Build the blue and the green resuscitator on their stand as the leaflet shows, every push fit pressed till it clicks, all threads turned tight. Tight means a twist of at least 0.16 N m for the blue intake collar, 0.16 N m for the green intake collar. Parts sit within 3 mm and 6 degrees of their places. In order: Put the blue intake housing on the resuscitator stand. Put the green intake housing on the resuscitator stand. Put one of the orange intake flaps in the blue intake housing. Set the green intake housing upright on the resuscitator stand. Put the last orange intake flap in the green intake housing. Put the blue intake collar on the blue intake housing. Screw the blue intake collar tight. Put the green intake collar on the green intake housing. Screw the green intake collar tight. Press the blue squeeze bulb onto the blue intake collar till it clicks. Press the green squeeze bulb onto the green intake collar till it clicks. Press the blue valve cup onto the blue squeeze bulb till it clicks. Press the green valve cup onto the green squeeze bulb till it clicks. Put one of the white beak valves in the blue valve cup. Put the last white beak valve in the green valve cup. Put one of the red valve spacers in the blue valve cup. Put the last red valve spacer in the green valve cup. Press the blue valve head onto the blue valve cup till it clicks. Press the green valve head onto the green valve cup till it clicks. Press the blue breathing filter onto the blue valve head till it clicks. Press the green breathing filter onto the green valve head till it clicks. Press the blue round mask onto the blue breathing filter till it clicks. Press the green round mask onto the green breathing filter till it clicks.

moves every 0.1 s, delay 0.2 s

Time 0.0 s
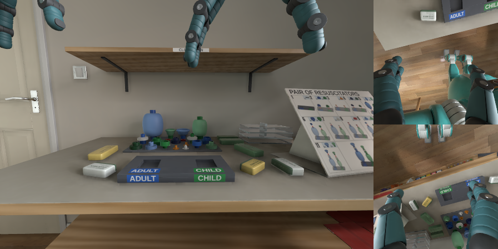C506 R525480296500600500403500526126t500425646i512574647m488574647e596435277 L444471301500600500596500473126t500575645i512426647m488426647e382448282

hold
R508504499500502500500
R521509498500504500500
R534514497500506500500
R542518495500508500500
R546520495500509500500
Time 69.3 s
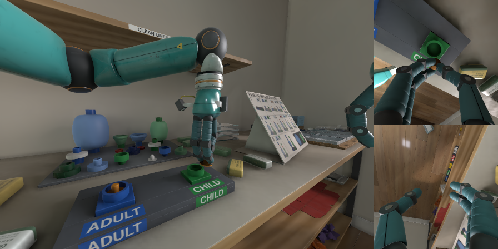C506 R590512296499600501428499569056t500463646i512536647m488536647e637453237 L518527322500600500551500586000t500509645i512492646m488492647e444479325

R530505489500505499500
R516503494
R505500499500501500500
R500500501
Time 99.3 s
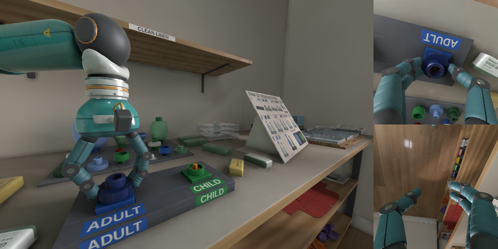C506 R609515289500600501433499574056t500463646i512536647m488536647e640452221 L474534304500600500422500438045t500531645i512469647m488470646e399474308

L501500500500507500500
L501500500500516500500
L501500500500516500500
L501500499
Lm500510498
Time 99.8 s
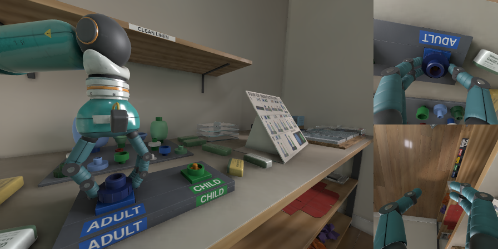C506 R609515289500600500433500574056t500463646i512536647m488536647e640452221 L474534304500600500416500446045t500532645i512468647m488471646e399475308

hold
Lt500483496m500509498
L501500498500501500500t500492498i500507498m500504499
L501499498500499500500t500501500i500500501m500499500
L501499499500498500500t500502500i500499500m500498500
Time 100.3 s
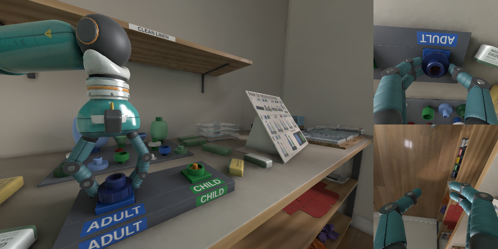C506 R609515289500600500433500574056t500463646i512536647m488536647e640452221 L474534304500600500413500451045t500532645i512468647m488471646e399475308

Lt500503500i500497500m500497500
Lt500503500i500496500m500497500
Lt500507500i500493500m500491500
Lt500506500
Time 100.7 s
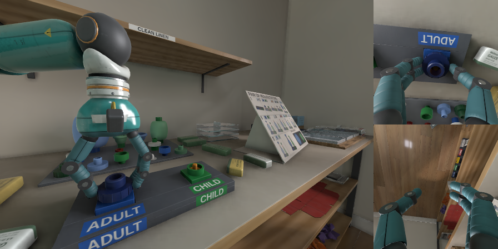C506 R609515289500600500433500574056t500463646i512536647m488536647e640452221 L474533304500600500414500449050t500535645i512466647m488468646e399475308

Lt500502500i500499499m500496500
Lt500503500i500497499m500496500
Lt500503500m500497500
Li500497500
hold
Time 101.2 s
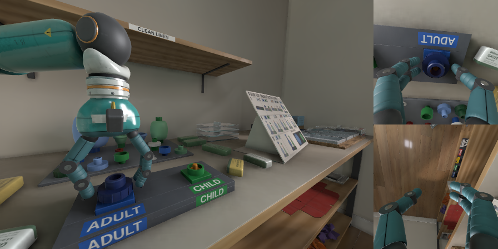C506 R609515289500600500433500574056t500463646i512536647m488536647e640452221 L474533304500600500414500449062t500540645i512461647m488461646e399475308

hold
L499485500
L496471502500498499500
L487468509500491499500
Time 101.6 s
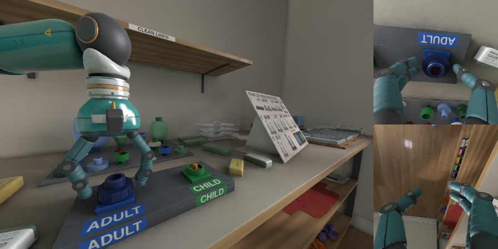C506 R609515289500600500433500574056t500463646i512536647m488536647e640452221 L474533304500600500414500449067t500543645i512459647m488459646e399475308

L475472516500484500500t500496500i500504500m500504500
L465479521499477500500t500495500i500505500m500505500e473473468
L460487524499471500500t500495500i500505500m500505500e472473463
L456494525500471500500t500495500i500505500m500505500
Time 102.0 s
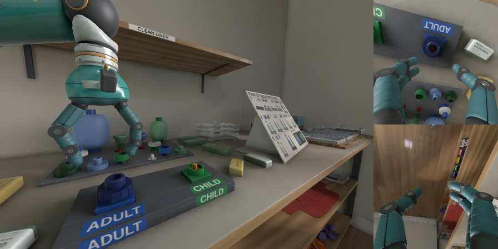C506 R609515289500600500433499574056t500463646i512536647m488536647e640452221 L466520309501600500424501435064t500541645i512460647m488460646e393466302

L454501524500474500500t500495500i500505500m500505500
L454505524501482500500t500499500i500501500m500501500
L455509524501489501500t500490498i500508499m500507499
L456511525500493501500t500498500i500502500m500502500
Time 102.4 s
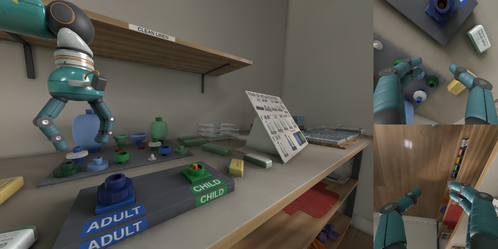C506 R609515289500600500433499574056t500463646i512536647m488536647e640452221 L446518320501600500457500410052t500535645i512466647m488466646e382455285

L458511525500494500500t500489498i500509499m500508499
L466510521501495500500t500502501i500499501m500499501
L475509517501495501500t500503501
L486505510
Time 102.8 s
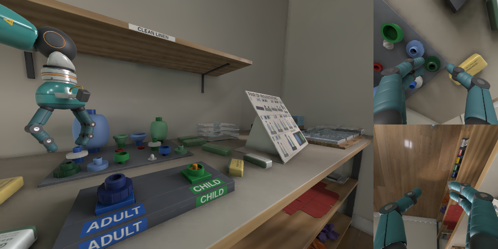C506 R609515289500600501433499574056t500463646i512536647m488536647e640452221 L428523331501600500468500405040t500528644i512471646m488471646e378450276

L496502503i500498500
L500500500500500500500
hold
hold
L501511500t500496500i500505500m500505500
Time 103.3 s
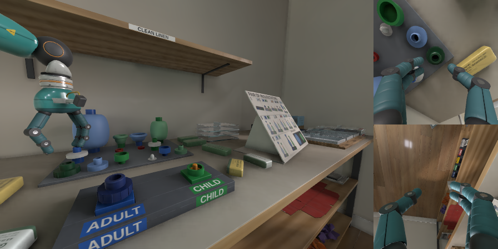C506 R609515289500600500433500574056t500463646i512536647m488536647e640452221 L423525334500600500471500404047t500533646i512468647m488468647e378450276

L500521501t500495500
L500523501t500495500i500505500m500505500
L500520500t500496499i500504499m500503499
L500516500t500497500i500504500m500503500
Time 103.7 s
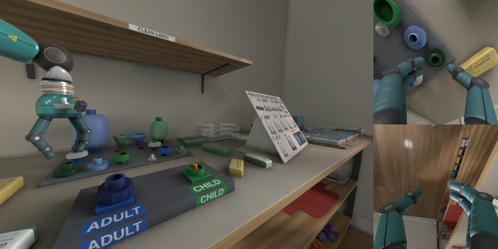C506 R609515289500600500433500574056t500463646i512536647m488536647e640452221 L423529334500600500471500404041t500530646i512471647m488472647e378452277

L500511499t500495500i500505500m500505500
L500506500i500505500
L500503500t500495500i500505500m500505500
Lt500495500i500505500m500505500
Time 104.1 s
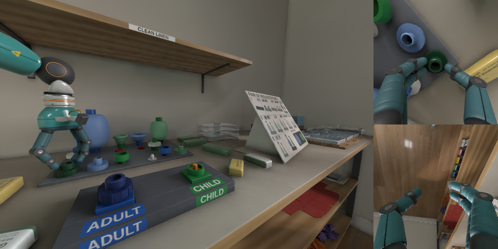C506 R609515289500600500433500574056t500463646i512536647m488536647e640452221 L423536334500600500471500404032t500525645i512476647m488476647e378454279

Lt500501500i500502500m500505500
Lt500495499i500504499m500504499
Lt500487496i500509497m500508497
Lt500482493i500512496m500511496
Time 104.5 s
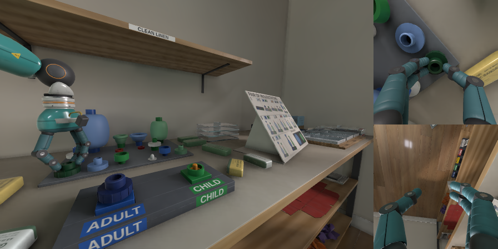C506 R609515289500600500433500574056t500463646i512536647m488536647e640452221 L423537334500600500471500404026t500523646i512480647m488480647e378454279

Lm500511496
L500499500t500483493i500514495m500513495
L500493500m500514495
L501484500499497500500t500483493i500515495
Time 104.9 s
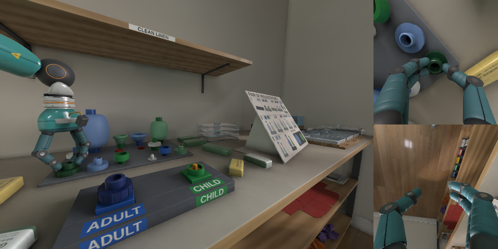C506 R609515289500600500433500574056t500463646i512536647m488536647e640452221 L423537334500600500471500404023t500520645i512480647m488480647e378454279

L505473500500487500500
L509466500500477500500
L512467498500469500500
L515471498500464500500
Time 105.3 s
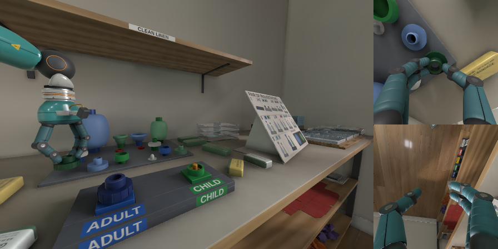C506 R609515289500600500433500574056t500463646i512536647m488536647e640452221 L424530334500600500479500402022t500520645i512480647m488481646e378452278

L518475498500462500500t500482493m500514495
L522479498500461499500t500481493i500516495m500515495
L526482497500461499500
L528484496499462500500i500516494e508507519
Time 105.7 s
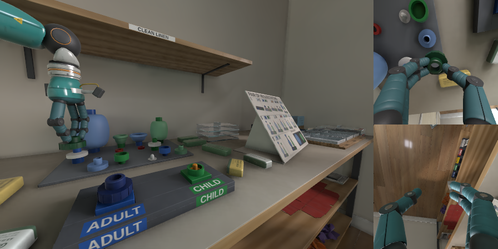C506 R609515289500600500433500574056t500463646i512536647m488536647e640452221 L430517333500600500531500405022t500520645i512480647m488481646e379452279

L531486496499462500500
L534488496500461500500
L536491495500461500500
L537492495500462500500
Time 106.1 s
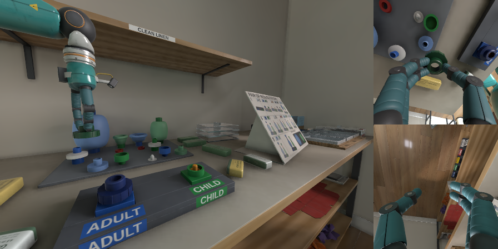C506 R609515289500600501433500574056t500463646i512536647m488536647e640452221 L442510332500600500578500437022t500520645i512481647m488481646e383456287

L538494495500462500500e523507528
L538496495500461499500
L538497495500461499500
L536497495500461500500
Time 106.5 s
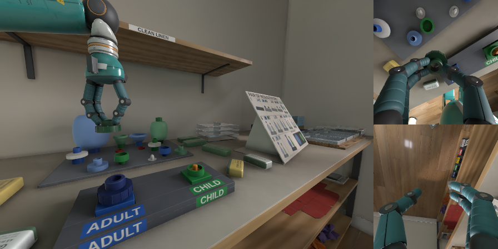C506 R609515289500600500433500574056t500463646i512536647m488536647e640452221 L459506330500600500600500491022t500520645i512481647m488481646e391460300

L535499496500461500500
L534500496500461499500
L533501497500461499500
L532503497500461500500e527497515
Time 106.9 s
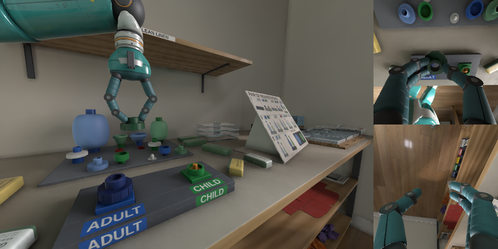C506 R609515289500600500433500574056t500463646i512536647m488536647e640452221 L475505328500600500588500548022t500520645i512481647m488481646e404462311

L531506498500462500500
L530507499500462499500
L529510500500461499500
L528512501500461499500
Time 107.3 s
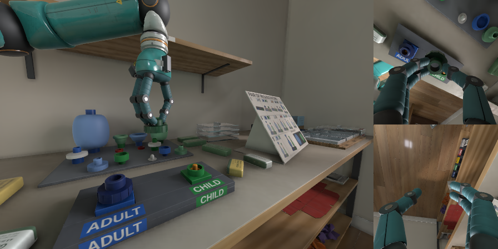C506 R609515289500600500433500574056t500463646i512536647m488536647e640452221 L489506326500600500547500588022t500520645i512481647m488481646e416462318

L527514501500462500500
L526516502500462500500
L526519503500461499500
L525520503500463499500
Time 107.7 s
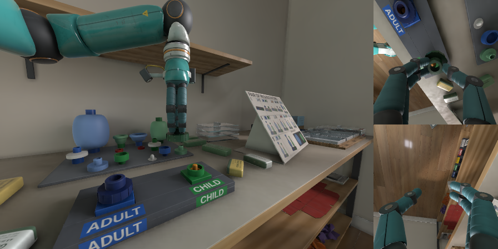C506 R609515289500600500433500574056t500463646i512536647m488536647e640452221 L502512326500600500490500599022t500520645i512481647m488481646e428464322

L520518503500469500500
L515513502500476500500
L508508501501486499500
hold
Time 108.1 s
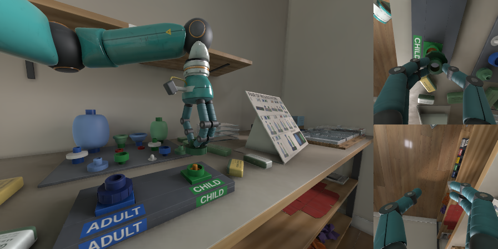C506 R609515289500600500433500574056t500463646i512536647m488536647e640452221 L512520328500600499440500580022t500520645i512481647m488481646e438468324

L500500501500499500500
hold
hold
hold
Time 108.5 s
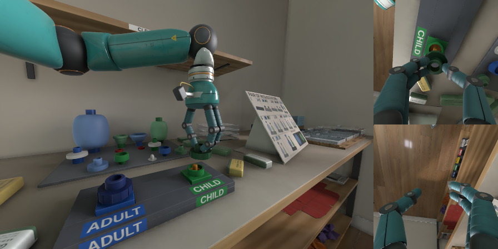C506 R609515289500600500433500574056t500463646i512536647m488536647e640452221 L514522328500600500430500572022t500520645i512481647m488481646e440469325

hold
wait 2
L493504493499500500500
L487509487498500500500
L491512490e490504499
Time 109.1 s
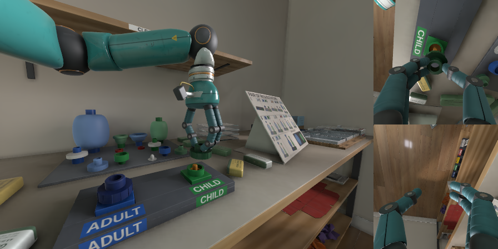C506 R609515289500600500433500574056t500463646i512536647m488536647e640452221 L514522328500600500430500572022t500520645i512481647m488481646e440469325

L497512496e495503499
L500512499e499504500
L501510500
L500507500
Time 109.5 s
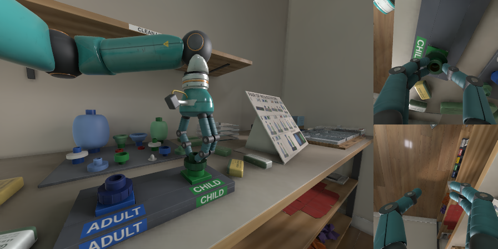C506 R609515289500600501433499574056t500463646i512536647m488536647e640453221 L511527324500600498430502572022t500520645i512481647m488481646e436472324

L500501500
hold
hold
L500501500500522500500
L501501500500545500500
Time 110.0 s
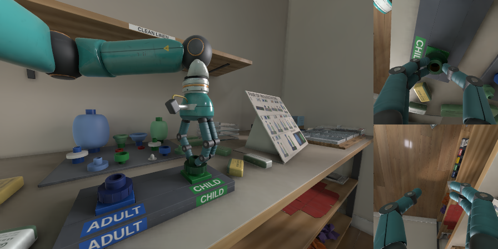C506 R609515289500600501433499574056t500463646i512536647m488536647e640452221 L511529324500600498430502572022t500520645i512481646m488481646e436472324

L501501500500552500500
L501501500500553500500
L501501500500553500500
L501501500500553500500
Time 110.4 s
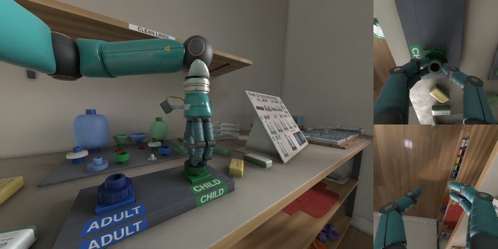C506 R609515289500600500433500574056t500463646i512536647m488536647e640452221 L511529324500600498476502597022t500520645i512481646m488481646e436472324

L501501500500553500500e503498500
L501501499500553501500
L501501499500553500500
L501501499500553500500
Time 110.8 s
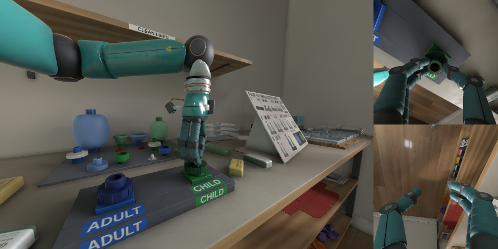C506 R609515289500600500433500574056t500463646i512536647m488536647e640452221 L511529324499600499553502585022t500520645i512481646m488481646e437473324

L501501498500553500500
L501501498500553500500
L500501498500553500500
L500501498500553500500
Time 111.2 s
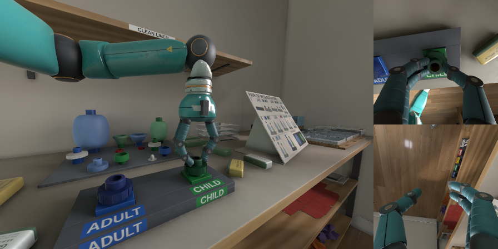C506 R609515289500600500433500574056t500463646i512536647m488536647e640452221 L512529324499600500598501520022t500520645i512481646m488481646e438473324

L500501499500552500500e498497500
L499501499500552500500
L499501499499553500500
L499501499499553501500
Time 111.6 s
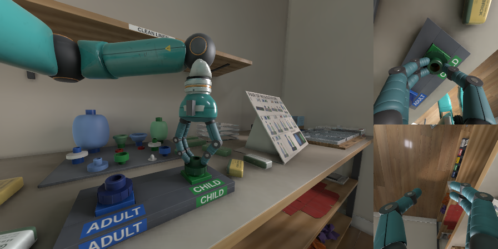C506 R609515289500600500433500574056t500463646i512536647m488536647e640452221 L512529324499600501583501444022t500520645i512480646m488481646e437473324

L499501499500553500500
L499501499500553500500
L499501499500553500500
L499501500500553500500t500486495i500512496m500511497e497498499
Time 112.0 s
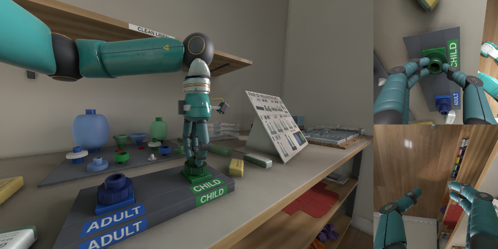C506 R609515289500600501433499574056t500463646i512536647m488536647e640452221 L511529323501600501517501401022t500520645i512480646m488481646e436473324

L499501500500553500500t500495499i500504499m500504499
L499501500500549501500t500501500i500499500m500499500
L499501500500530501500t500502500i500498500m500498500
L500501500499511500500t500503500i500497500m500497500
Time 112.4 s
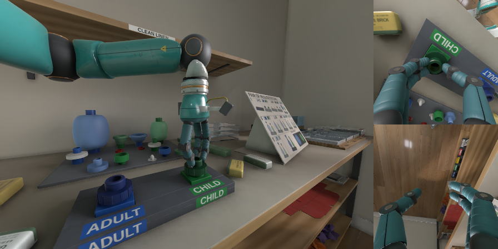C506 R609516289500600501433499574056t500463646i512536647m488536647e640452221 L511530323502600501441502419023t500520645i512480647m488480647e435473324

Lt500504500i500497500m500496500
Lt500512500i500489500m500488500
Lt500516500i500484500m500480499
L500500500500498500500i500487500m500481499
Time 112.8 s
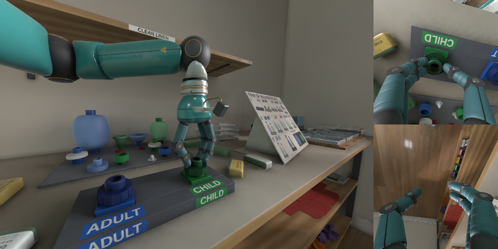C506 R609516289500600500433500574056t500463646i512536647m488536647e640452221 L511530323502600500421501439030t500524646i512476647m488477647e435474324

L501500500500493501500t500508500m500491500
L502500501500483502500m500499500
L502500501500467501500m500503500
L500500500500454500500
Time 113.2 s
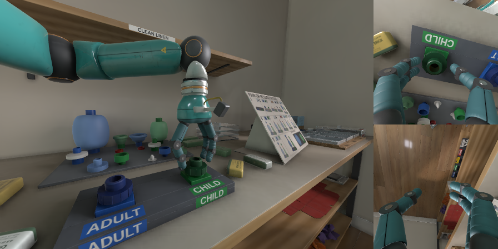C506 R609516289500600500433500574056t500463646i512536647m488536647e640452221 L511530323501600500424501435061t500539646i512462647m488458646e435474324

L500500500500450500500
L500500500500449500500e500497500
L500500500500448500500
L500499500501448500500
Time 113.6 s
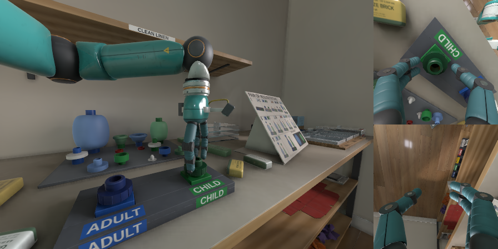C506 R609516289500600500433500574056t500463646i512536647m488536647e640452221 L511530323500600499476499403062t500540646i512461647m488461646e437474324

L500500500500449500500
L501500500500449500500
L501500500500448500500
L500500500500448500500e499497500
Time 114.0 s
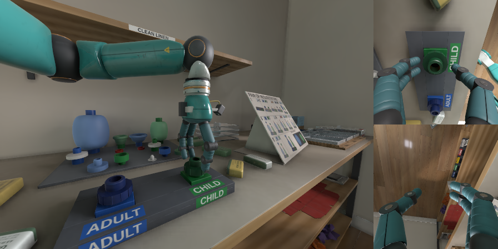C506 R609516289500600500433500574056t500463646i512536647m488536647e640452221 L511530323500600500552500414062t500540646i512461647m488461646e437474324

L500500501500449500500
L500500501501449500500
L500500500501449500500
L500501500500448500500
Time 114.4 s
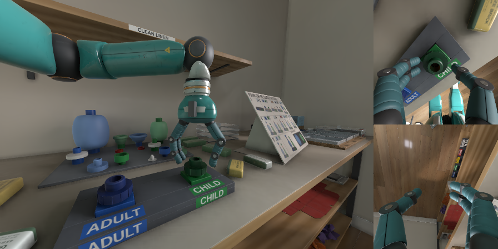C506 R609516289500600500433500574056t500463646i512536647m488536647e640452221 L511530324500600499597500476062t500540646i512461647m488461646e437473324

L500502500500448499500
L500502500500449500500e499498500
L499502500500449500500
L500503501500448500500
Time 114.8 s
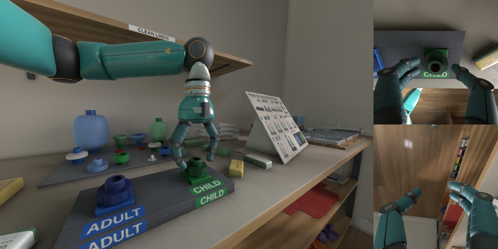C506 R609516289500600500433500574056t500463646i512536647m488536647e640452221 L511530324500600500585500552062t500540646i512461647m488461646e437474324

L500504500500448500500
L500504500500449500500
L499504500500449500500
L499503500500448500500t500495500i500505500m500505501e499499500
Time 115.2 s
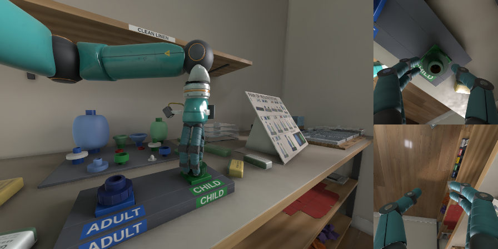C506 R609516289500600500433500574056t500463646i512536647m488536647e640452221 L511532324500600499524501597062t500540646i512461647m488461646e437474324

L500502500500448500500
L500501500501455500500t500495500i500505500m500505500
L500501500500475500500t500495500i500505500m500505500
L500500500500499500500t500495500i500506500m500505500
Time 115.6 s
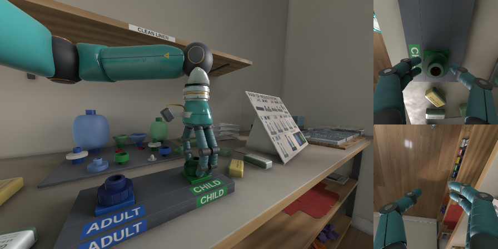C506 R609515289500600500433500574056t500463646i512536647m488536647e640452221 L511533324500600499448501585055t500537646i512464647m488464647e436474324

L500500500500526500500t500495500i500506500m500505500
L500501500500545500500t500498500i500501500m500501500
L500501500500552500500t500492498i500505499m500506499
L501500500500553500500t500485496i500510497m500510497
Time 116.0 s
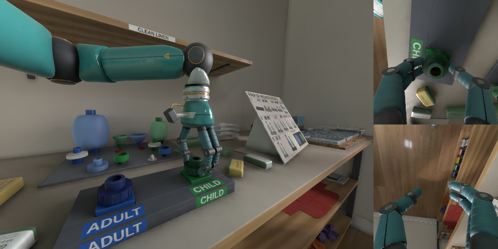C506 R609515289500600500433500574056t500463646i512536647m488536647e640452221 L511533324500600500444500583048t500534646i512469647m488468647e436475324

L501501500500553500500t500482495i500513497m500513497
L501500500500553500500e501497500
L501500499500553500500t500482495i500513497m500513497
L500500499500552500500
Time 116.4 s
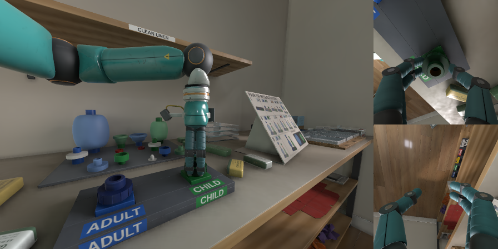C506 R609515289500600500433500574056t500463646i512536647m488536647e640452221 L511533324500600500520500598045t500532645i512470647m488469647e436475324

L500500499500552501500
L500501499500553501500
L500501500500553500500
L500500499499553500500
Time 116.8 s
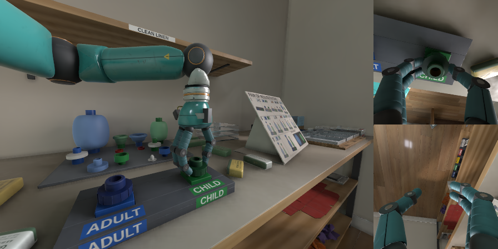C506 R609516289500600500433500574056t500463646i512536647m488536647e640452221 L511533324500600500584500554045t500532645i512470647m488469647e437475324

L500500499500553500500e500497500
L500500499500553500500
L500500499500553500500
L500500499500552500500
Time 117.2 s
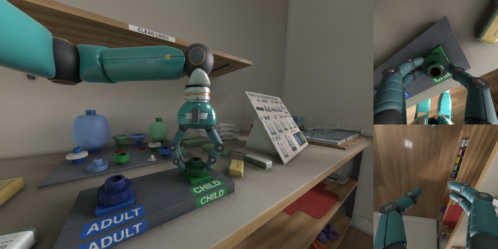C506 R609516289500600500433500574056t500463646i512536647m488536647e640452221 L511533324500600500597500477045t500532645i512470647m488469647e437474324

L500500499500553500500
L500500499500553500500
L500500500499553500500
L500500500499553500500e500497500
